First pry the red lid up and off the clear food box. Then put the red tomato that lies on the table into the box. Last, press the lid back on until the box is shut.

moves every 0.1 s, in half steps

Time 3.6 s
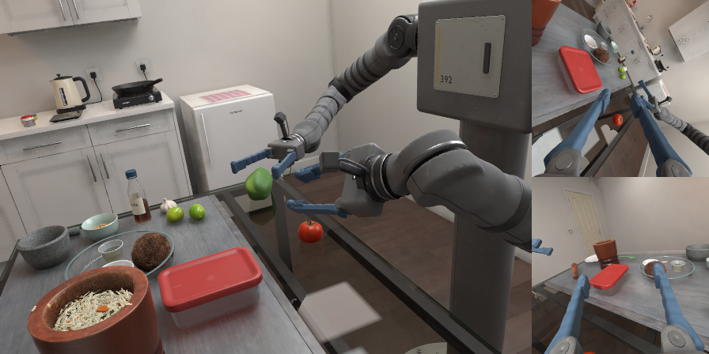C521 R480591484436505424424503565124e561569606 L503574407436534570533431564040e617595368

R498552428503526495500 L452554479532488480500
R506554419506528492500 L451558478535486479500e479522543
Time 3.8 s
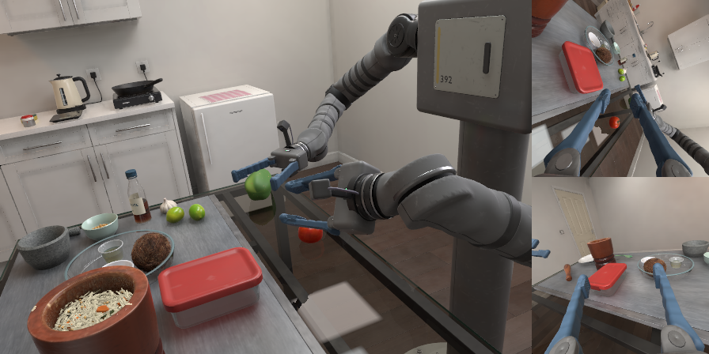C521 R479596477430506429429504571124e558574601 L499579405436531571526423558040e615596370

R518554413509528487500 L449558477535484479500e476522544
R527554409512528484500 L449558477534484481500e474518543
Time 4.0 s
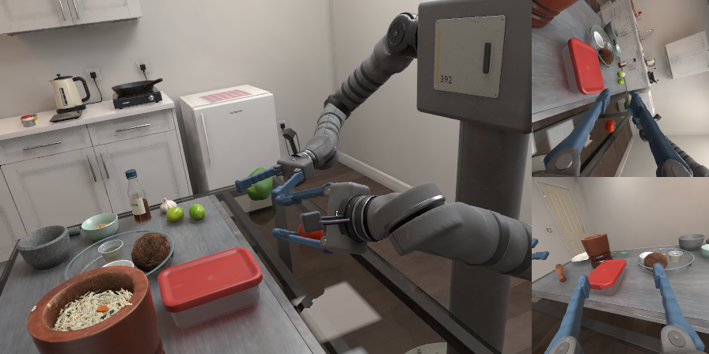C521 R481601470424510436436504576124e555581593 L495584404435527571519415550040e613598374

R535552406513528482500 L449560477534484481500
R540552404516530481500 L447560476535486479500
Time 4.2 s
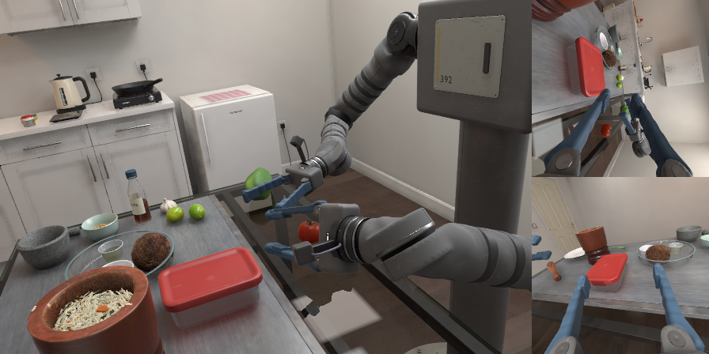C521 R484605461420517443443504582124e554589583 L490590401433523571512410541040e611599378

R542550405516530481500 L449558477535486479500
R541550407516528481500 L449558477535486479500
